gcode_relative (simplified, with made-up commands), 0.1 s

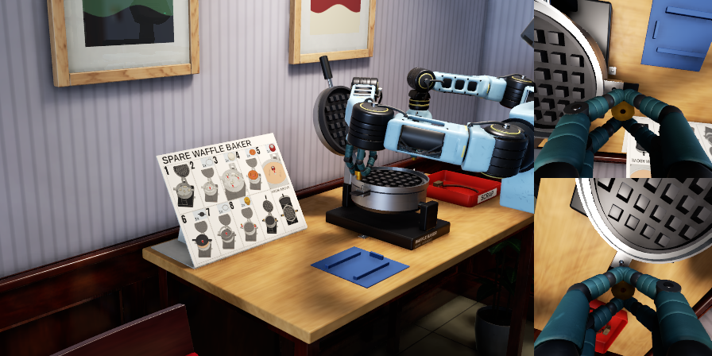R 506 -142 208, 1 0 -100, 89 47 1, 0, tips 19 -3 130, 19 3 130, -19 4 129, -19 -2 129. L 502 140 204, 0 0 -100, -11 99 0, 0, tips 19 6 130, 19 -5 130, -19 -7 130, -19 4 131. Base. Camera -495 1502 664, 68 -68 -28, -71 -71 1

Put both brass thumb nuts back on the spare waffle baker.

T1 G91 G1 X-0.2 Y0.6 Z-1.1 A0.0 B0.0 C0.5 S0.0
T2 G91 G1 X0.1 Y-1.0 Z-0.4
